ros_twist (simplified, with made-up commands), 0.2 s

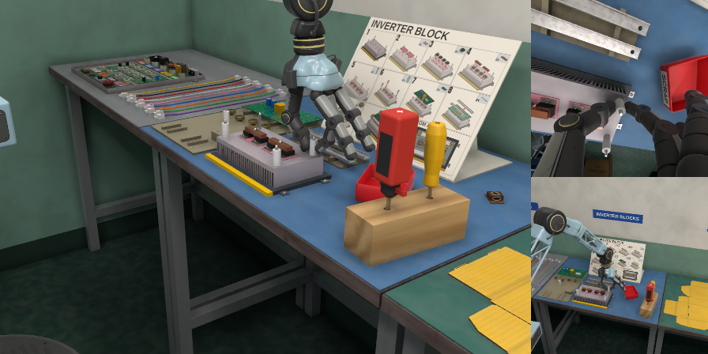R 663 -366 71, 1 -8 -100, 16 -98 8, 11, tips 0 -18 176, 30 111 168, 0 17 178, -30 111 167. Base. Camera -87 -1140 457, 58 71 -40, 78 -63 0

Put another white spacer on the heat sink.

twist: {linear: {x: 0.001, y: 0.000, z: -0.002}, angular: {x: 0.00, y: 0.00, z: 0.00}}
gripper: {position: 0.000}
thumb: {thumb_x: 0.000, thumb_y: -0.011, thumb_z: 0.005}
index: {index_x: 0.000, index_y: 0.000, index_z: 0.000}
middle: {middle_x: 0.000, middle_y: 0.019, middle_z: 0.006}
ring: {ring_x: 0.000, ring_y: 0.000, ring_z: 0.000}
cmd_vel: {linear: {x: 0.000, y: 0.000}, angular: {z: 0.00}}
